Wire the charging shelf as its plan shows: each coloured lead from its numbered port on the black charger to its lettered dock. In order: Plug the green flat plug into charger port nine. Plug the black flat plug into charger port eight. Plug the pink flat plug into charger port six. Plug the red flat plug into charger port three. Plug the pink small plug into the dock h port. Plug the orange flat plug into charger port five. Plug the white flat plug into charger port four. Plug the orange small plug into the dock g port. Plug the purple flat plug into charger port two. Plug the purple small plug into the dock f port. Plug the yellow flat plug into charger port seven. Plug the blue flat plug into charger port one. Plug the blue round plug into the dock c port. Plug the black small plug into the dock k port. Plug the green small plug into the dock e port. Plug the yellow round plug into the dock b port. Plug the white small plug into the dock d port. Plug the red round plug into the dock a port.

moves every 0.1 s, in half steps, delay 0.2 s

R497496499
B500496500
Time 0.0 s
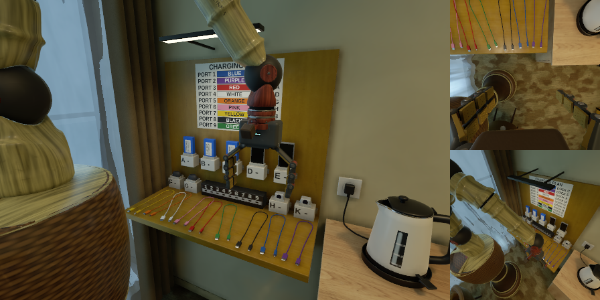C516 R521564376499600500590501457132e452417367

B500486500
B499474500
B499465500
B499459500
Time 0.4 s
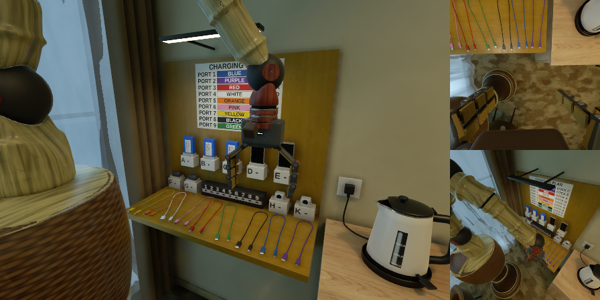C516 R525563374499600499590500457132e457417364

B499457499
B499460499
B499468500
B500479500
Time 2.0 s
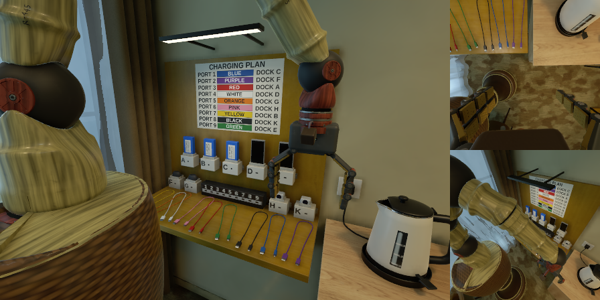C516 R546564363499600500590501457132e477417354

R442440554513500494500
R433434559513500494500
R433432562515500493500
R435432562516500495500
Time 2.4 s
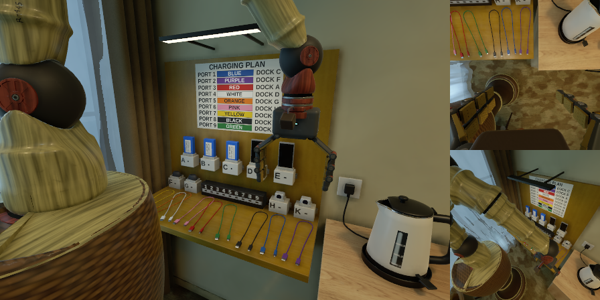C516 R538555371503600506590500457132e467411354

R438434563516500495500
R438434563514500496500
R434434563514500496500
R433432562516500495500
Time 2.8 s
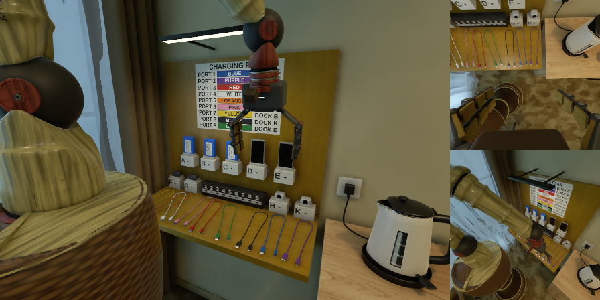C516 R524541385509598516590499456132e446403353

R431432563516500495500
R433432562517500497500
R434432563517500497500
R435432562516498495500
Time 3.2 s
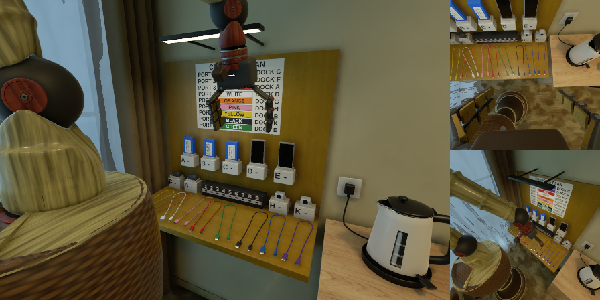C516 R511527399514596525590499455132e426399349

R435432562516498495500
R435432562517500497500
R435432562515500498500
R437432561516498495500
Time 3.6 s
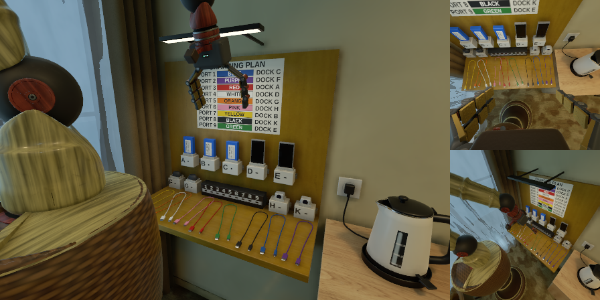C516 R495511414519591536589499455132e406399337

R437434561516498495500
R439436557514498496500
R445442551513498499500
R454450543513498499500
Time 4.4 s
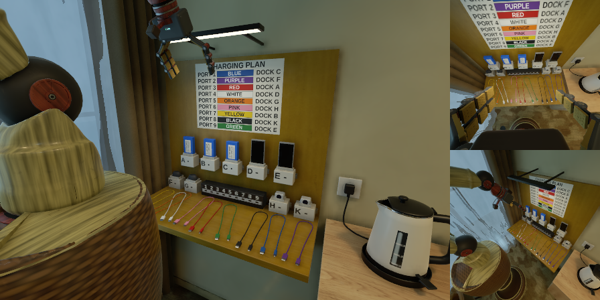C516 R475490435526583550589499455132e401402319

hold
hold
hold
hold
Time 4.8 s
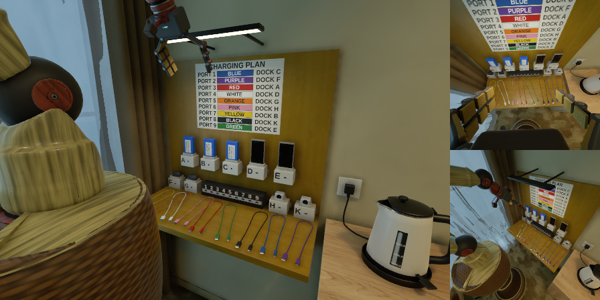C516 R474489436526582551589500455132e402402317

hold
R500494493
R502494492
hold
hold
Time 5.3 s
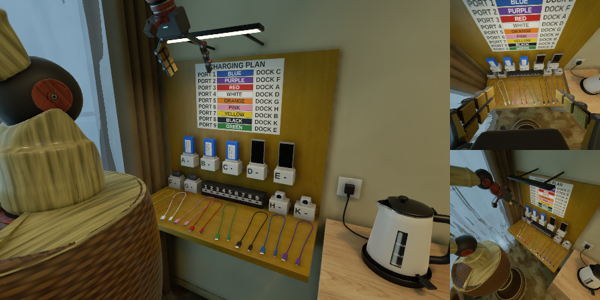C516 R474489436526582551589500455132e402402317

hold
R501500497
R501506497e501508502
R501514497e501518502
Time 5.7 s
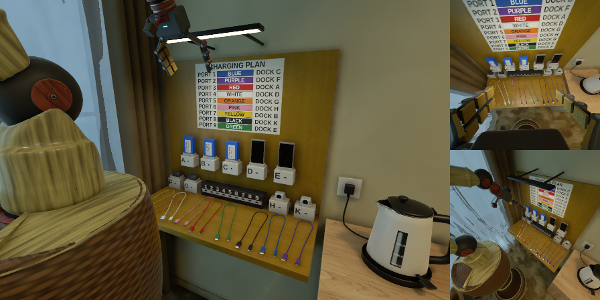C516 R474489436526582551589500455132e401402317

R500522496e498526501
R501528494e498532501
R501536494e499536503
R501542497e502538503
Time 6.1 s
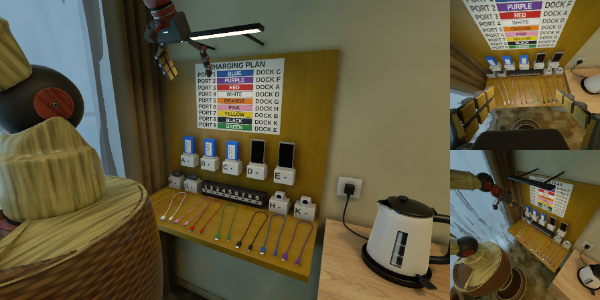C516 R474493436526582551589500455132e402405317

R501544497e502538503
R501538497e501538502
R501534497e498538501
R500534496e498538501
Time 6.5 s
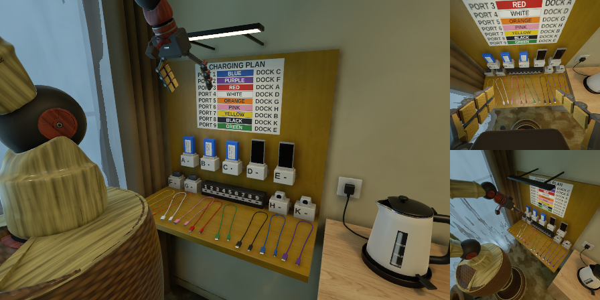C516 R474504436526582551589500455132e402415318

R501534494e498538501
R502534496e498538501
R501534497e500538500
R501534497e500538500
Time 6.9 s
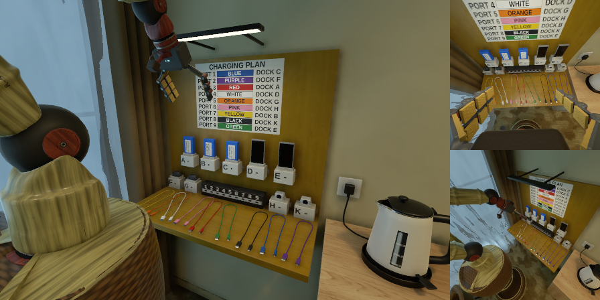C516 R474511436526582551589500455132e402421317

R501532497e500538500
R500534496e498538501
R500534496e498538501
R502536496e498538501
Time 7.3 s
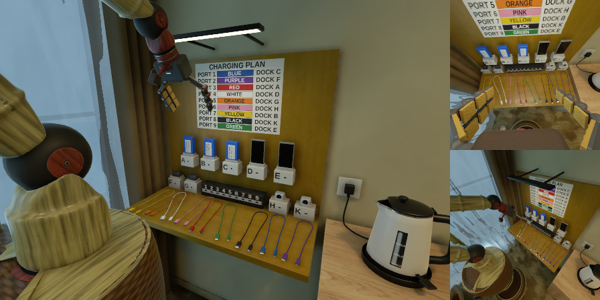C516 R474519436526582551589500455132e402429318

R502536496e499538503
R501536497e500538500
R501534497e500538500
R500532496e500538500
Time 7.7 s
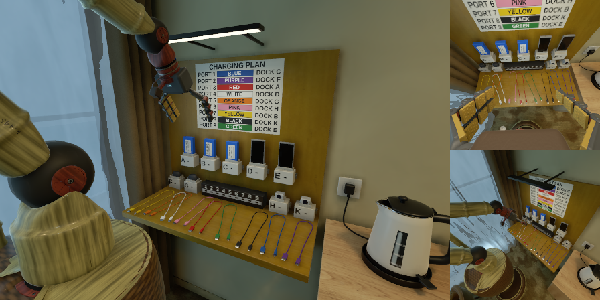C516 R474529436526582551589500455132e402440318

R500532496e500536500
R501530497e500536500
R501534497e501536502
R501532497e498536501
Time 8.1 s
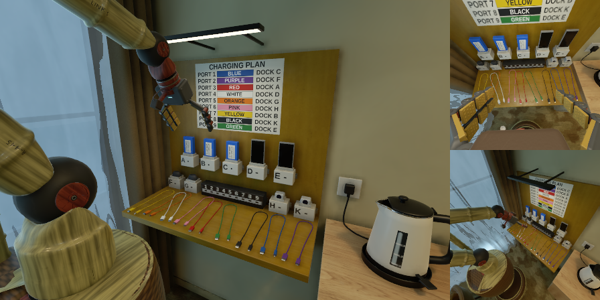C516 R474536436526582551589500455132e402446317

R501532497e498536501
R501532497e498536501
R500534496e498536501
R500532496e498536501
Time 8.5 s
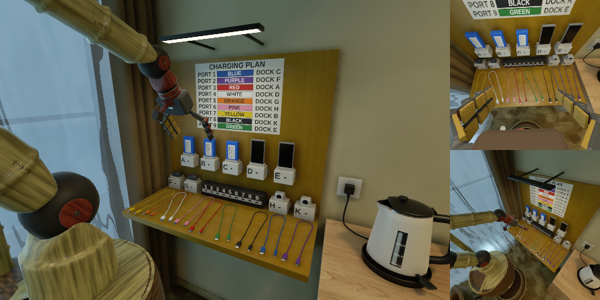C516 R474543436526582551589500455132e402454317

R502532496e498536501
R502534496e499536503
R501532497e500536500
R501532497e500536500
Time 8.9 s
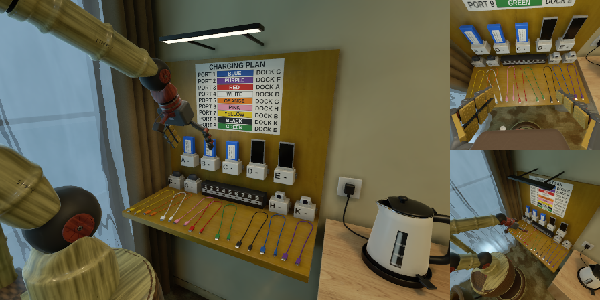C516 R474551436526582551589500455132e402461317

R501532497e500536500
R501532497e500536500
R501532497e500536500
R501532497e500536500
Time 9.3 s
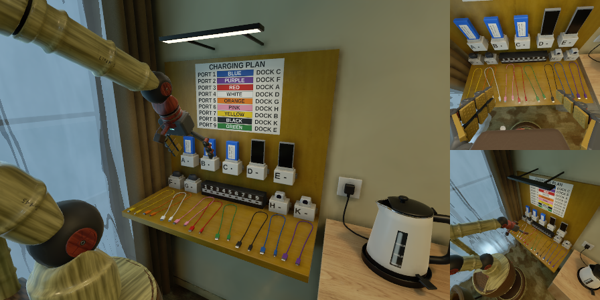C516 R474560436526582551589500455132e402471317

R501530497e499536498
R501522497e498536497
R500514496e496528498
R500506496e497516499
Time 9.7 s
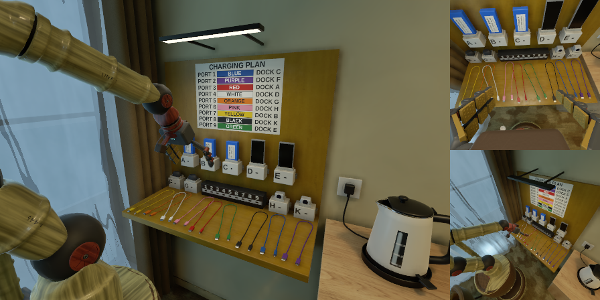C516 R474566436526582551589500455132e402477317

Re501504502
hold
hold
hold
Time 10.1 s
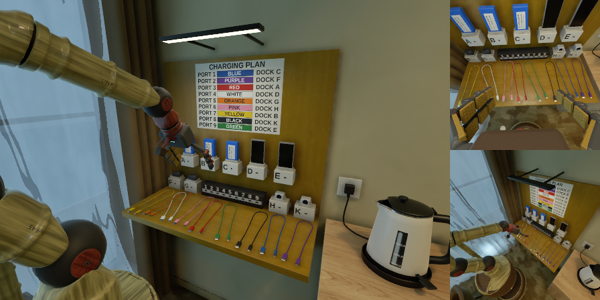C516 R474567436526582551589500455132e401481317

hold
R510500520493498504500
R519500545488498507500
R526502564484500508500
R527502566484500508500
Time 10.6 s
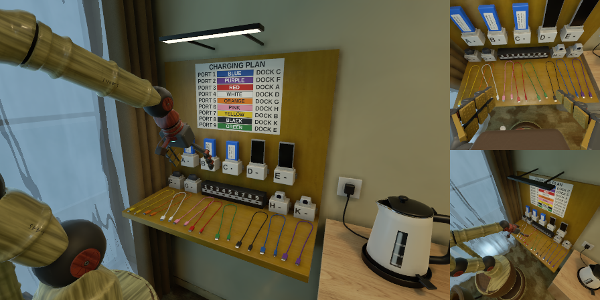C516 R474568437525583549589500455132e403480320

R522502557485500507500
R518500543488500507500
R512498530492500505500
R509496522495500503500
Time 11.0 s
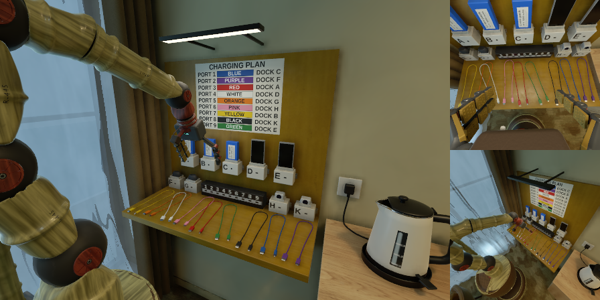C516 R480569452519591537590500455132e418475341

R506496513
R502496503500500500500
R501498497
hold
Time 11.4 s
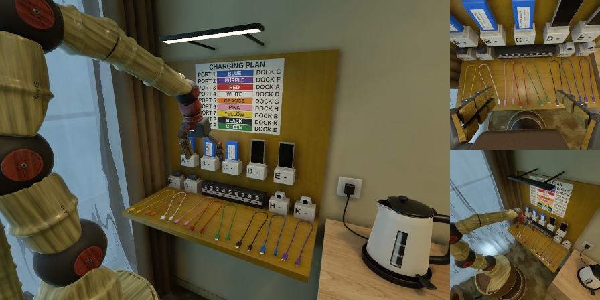C516 R482569457517593534590500455132e421474346

hold
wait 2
R500498500
hold
hold
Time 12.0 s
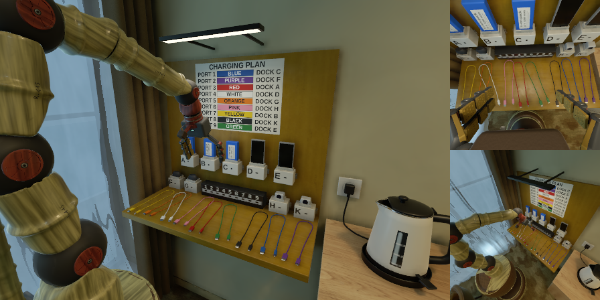C516 R482569457517593534590500455132e421474346

hold
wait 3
R505508492498518501495
R508522486497538502488
R509532485498552504500
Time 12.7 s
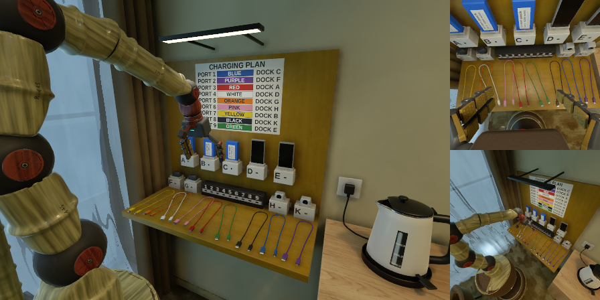C516 R482569457517593534590500455132e421474347

R508534483498558504482
R509534480497560502500
R510534482497560502481
R510536482498558504500
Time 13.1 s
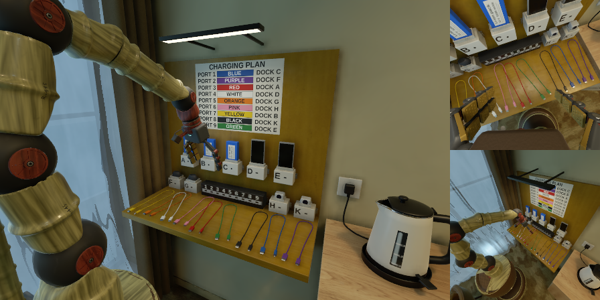C516 R483575454525594524568500427126e422475350

R510536482499558506491
R510534482500560504500
R510534482500560504490
R509536480500560504500
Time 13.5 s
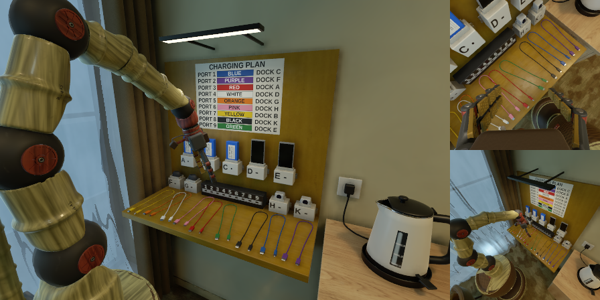C516 R486584451530595509530500404104e426476357

R507536481500560504490
R508534483500560504500
R509534480500560504489
R509536480502558503500
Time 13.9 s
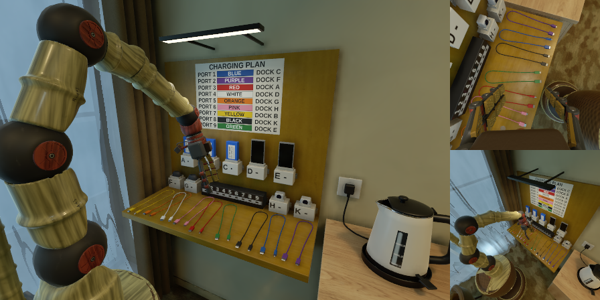C516 R487593447528596494478500402088e431479367

R510536482502558503489
R508534483503560505500
R508534483503560505490
R508534483504560502500
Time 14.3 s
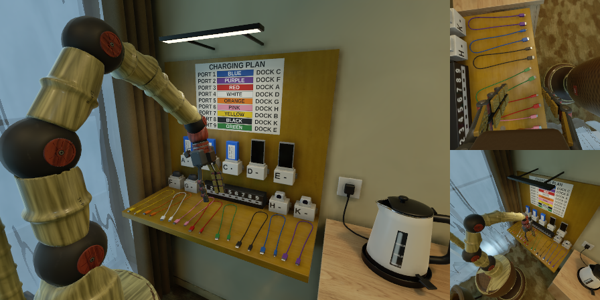C516 R489601444520597484438500422074e436481375

R508534483504558502490
R508534483504558502500
R508536483506560501491
R508536483504558500500
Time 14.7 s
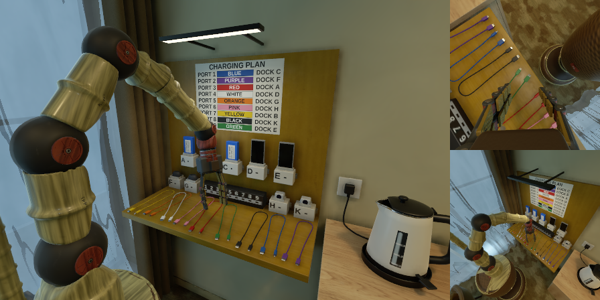C516 R491609440509597480410499457061e441484379

R508536483504556500493
R508542490504548500500
R508548497503536501500
R506544501503520501500
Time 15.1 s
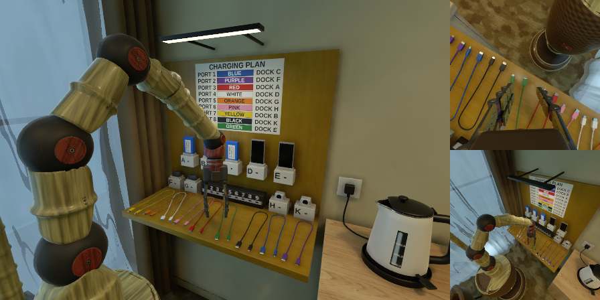C516 R493616438501598480400500494051e445486381

R504534502502508499500
R501518502
hold
hold
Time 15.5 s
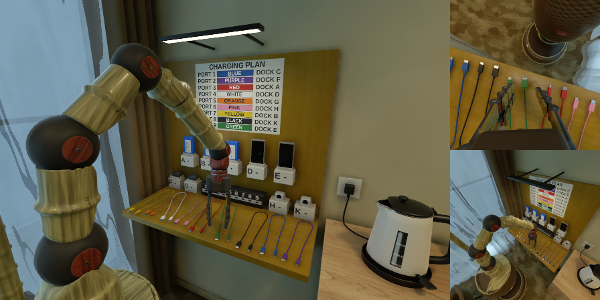C516 R494626438497598482401499513050e449490386

R501498497
hold
hold
hold
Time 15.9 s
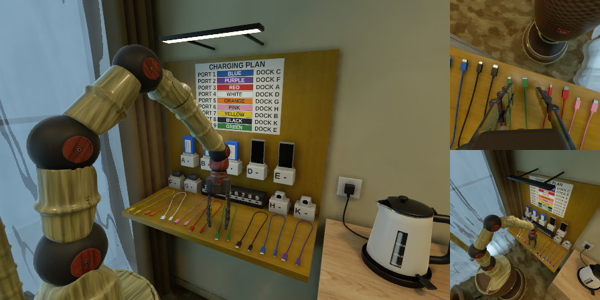C516 R494627438498598482401500513050e449490386

R500514496500502500479
R500528493500506500476
R498522494
hold
